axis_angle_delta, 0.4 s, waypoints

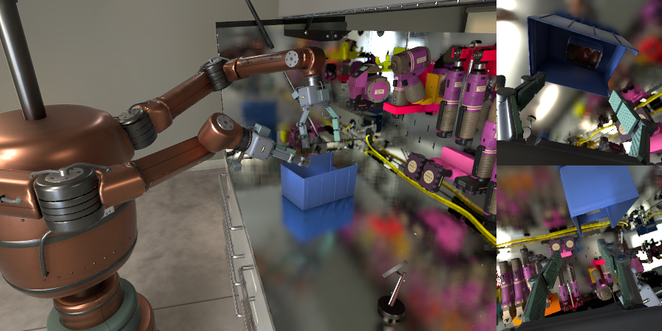R 484 527 196, 28 85 -45, -95 32 2, 70. L 465 689 194, 28 -10 -96, 32 95 0, 118. Camera 1022 -181 558, -66 63 -40, 70 71 -4

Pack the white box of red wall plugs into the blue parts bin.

done
